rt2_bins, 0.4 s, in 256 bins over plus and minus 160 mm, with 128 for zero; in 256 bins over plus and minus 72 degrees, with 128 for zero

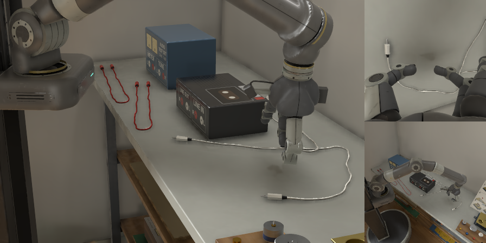R 667 -306 61, -7 12 -99, -6 99 12, 39, tips 0 -32 157, 30 124 157, 0 30 160, -30 123 159. Base. Camera 548 -1497 571, -8 93 -35, 100 8 -1

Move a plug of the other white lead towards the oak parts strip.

0 137 209 148 129 126 142 189 128 128 128 128 128 128 128 128 128 128 128 128 128 128 128
